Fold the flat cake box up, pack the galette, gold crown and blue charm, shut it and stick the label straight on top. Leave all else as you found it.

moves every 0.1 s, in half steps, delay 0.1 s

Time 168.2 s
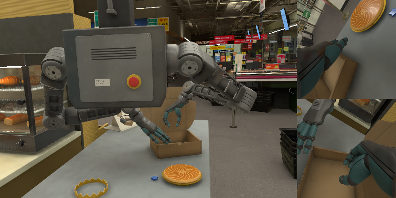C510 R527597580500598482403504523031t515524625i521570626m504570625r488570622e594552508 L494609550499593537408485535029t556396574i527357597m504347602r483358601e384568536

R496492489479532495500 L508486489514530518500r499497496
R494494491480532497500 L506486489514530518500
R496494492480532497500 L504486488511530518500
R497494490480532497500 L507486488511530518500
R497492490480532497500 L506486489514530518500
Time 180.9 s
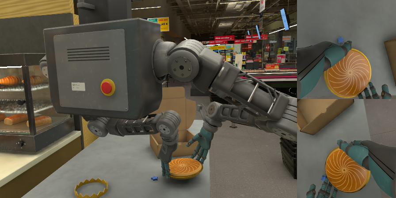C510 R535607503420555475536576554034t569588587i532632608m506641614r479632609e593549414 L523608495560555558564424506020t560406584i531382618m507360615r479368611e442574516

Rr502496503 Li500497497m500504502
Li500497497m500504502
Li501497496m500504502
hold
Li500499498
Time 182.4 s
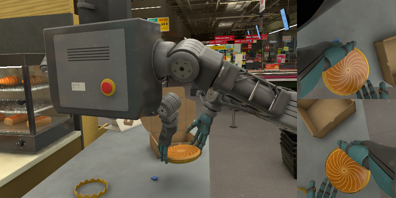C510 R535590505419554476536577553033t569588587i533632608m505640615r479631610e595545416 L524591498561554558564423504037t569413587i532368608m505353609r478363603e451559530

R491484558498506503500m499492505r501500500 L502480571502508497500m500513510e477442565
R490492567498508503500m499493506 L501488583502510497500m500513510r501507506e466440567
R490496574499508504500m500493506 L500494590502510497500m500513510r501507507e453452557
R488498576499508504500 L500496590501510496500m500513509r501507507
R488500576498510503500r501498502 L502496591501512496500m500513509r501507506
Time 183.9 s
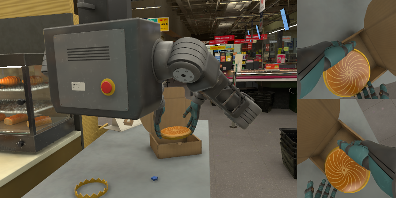C510 R535588568416554499549577541034t569588587i533632608m505641614r478634609e576554468 L522588565575555538563423487034t569413587i532368608m506359614r479367609e417532558

R484504568499510504500r501496503 L504498578502510494500
R486514549 L507508555
R484522528m500491507 L506518532m500510507
R486516512 L509514512r502505503
Rr501496502
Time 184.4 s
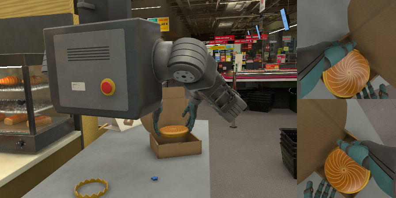C510 R535591580416554503551577539034t569588587i533632608m505641614r478633609e570551477 L521592577576554535562423484034t569413587i532368608m506360614r479368609e414531558

Lm499509507
R488498499 L510494500501502496500r501504503
Rm501490508r501498501 L510496500
Rr501499501 Lm499510507
Lr501504503
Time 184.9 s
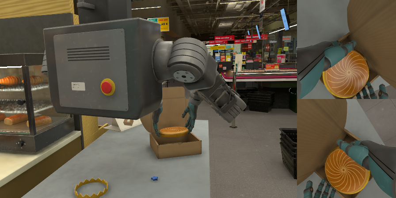C510 R535591580416554503551577539034t569588587i533632608m505642613r479631610e570552477 L521592577576555535562423484034t569413587i532368608m506358614r479368609e414532558

Rm500488508r501500500
R493506500 L514502498r501503503
R497518500m500488508r501500500 L518514499m499510506
R496530499 L518526499
R493538500499500504500r500501500 L514536501
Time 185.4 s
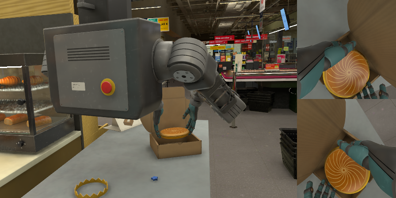C510 R536595580416554503551577539034t569588587i533632608m506641614r480632609e569552477 L522596577576555535562423484034t569413587i532368608m505359614r479367609e415533558

R488544499 L510540500r501504503
R488546499r500500501e490510500 L510540500
R488544499 L510538500m500509506
R490538500m499489507 L509536502
R488532499 L510530500
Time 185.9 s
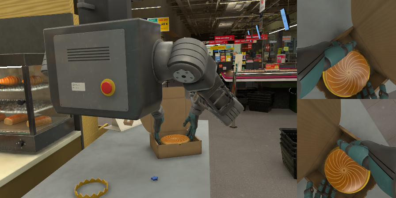C510 R536607580416554503551577538034t569588587i533632608m506641614r479634609e567555477 L522607577576554535562423484034t569413587i532368608m506360614r479367609e417538556

R488528499r500498501 L510524500
R491526498 L508520499
R492524497r500497502 L506518499
R495518496i499499500 L506512499
Lm499510508r502506505
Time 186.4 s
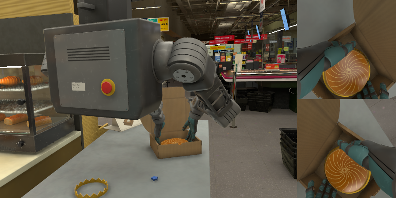C510 R535611580417555504552576539034t569588587i533632608m506641614r479634608e565556477 L523612577576555535563424484035t569413587i532368608m506358613r478365608e419540555

Rm498490507 Lm499511508
Lr502507506
Ri500501499m499492506r500499501 Li500496497m499507506r502503503
R495500496i502513486m499508493r499513487 Li502486486m499493494r500491491
Ri502515484m499512489r499515484 Li502486486m499491491r500490489
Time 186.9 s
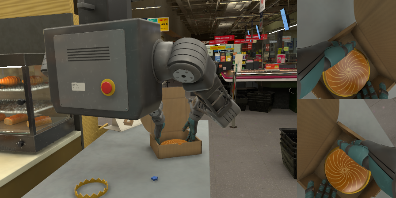C510 R535612580417555504552576539034t569588587i532632607m505642613r478634608e565556477 L523613577576555535563424484036t569413587i533366606m506356612r479364607e419541555

R492498497499500504500i502511489m499513487r499515483 L506498499501500496500m499491491r499489487
Ri501504496m500510489r499509488 L503498500m499492490r499491488
R498500499m500507491r499502497 L503498500500500500500m499492490
Rm500505493r500498502 Lm499493491r499496494
R499498502500500500500r500498503 L502498501m500497496r499498497
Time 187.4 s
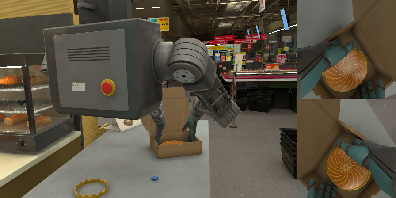C510 R534612580416554503551577539049t569588587i534646594m505658596r477650591e565557477 L524612577577554535562423484050t569413587i534354594m505342596r478350590e419541555

R497498500501500498500r500498503 L500498500500500503500m501501501r499499499
L501498498
R498496499500502497500m501500500r500499501 L503498500499498502500r500501501
Lr500502503
Rm501498502 L502498501r500502503
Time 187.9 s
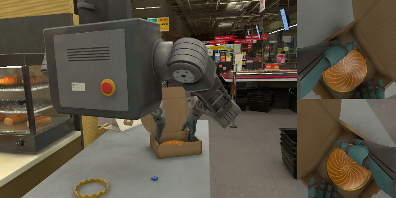C510 R533611580417555504553576538050t569588587i534646594m506659594r477646596e565557477 L525612577576555536563424485048t569413587i534354594m506345601r477350591e420540555

Rm500498503 Lr500502503
hold
hold
R500488500 L500488500
R500468500 L500468500500502500500
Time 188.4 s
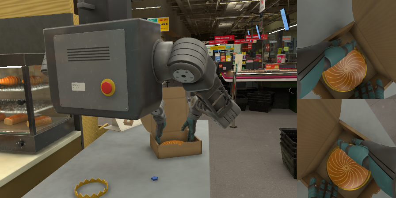C510 R533611580417555504553576538049t569588587i534646594m506657597r478645597e565557477 L525611577576555536563424485048t569413587i534354594m506346601r477352594e421540555

R502446501 L500446500
R502430501 L500430500
R502416501 L499416502
R503408502e524470505 L497408500
R504432498505490496500 L494428495
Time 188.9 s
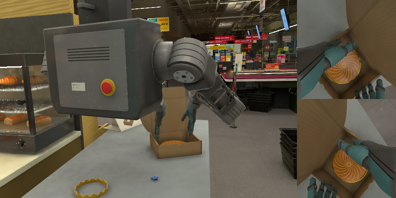C510 R534591580417556505553576538049t569588587i534646594m506657597r478645597e570552477 L524591577576555535563424484048t569413587i534354594m506346601r477352594e417532558

R508474493511478488500 L487466490
R507504488513472482500 L484492485500498500500
R507510488514470481500 L482496484
R508508489516470482500 L482496487
R510508490516470482500 L482496487
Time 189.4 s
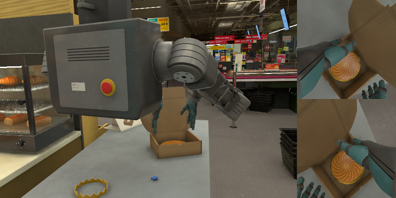C510 R536590577427568493551562559049t569588587i534646594m506657597r478645597e574550475 L520586574575555536563424484048t569413587i534354594m506346601r477352594e413530559

R508508489514470481500 L484496485
R508508489515470479500 L482496487
R508510489517470480500 L482496487
R508510486516472482500 L484496485
R507508488514472481500 L484496485
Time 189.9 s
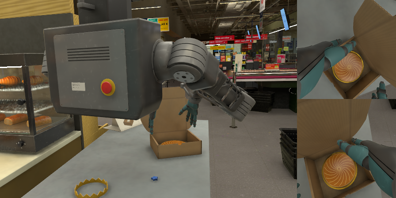C510 R539592574442580486543545578049t569588587i534646594m506657597r478645597e576550473 L516585571575555536563424485048t569413587i534354594m506346601r477352594e410529559

R507508488514470481500 L482494487
R507508488514470481500 L482494487
R508510486514472481500 L482494487
R506508489511480488500 L490498490
L495500496
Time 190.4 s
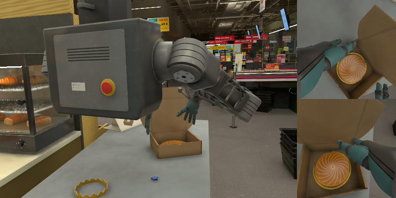C510 R541595570462591484526527593049t569588587i534646594m506657597r478645597e580550468 L511584567575555536563424485048t569413587i534354594m506346601r477352594e405529559

hold
R499498502500500500500
hold
hold
L502500497498498499500
L506498492495494494500e501514496
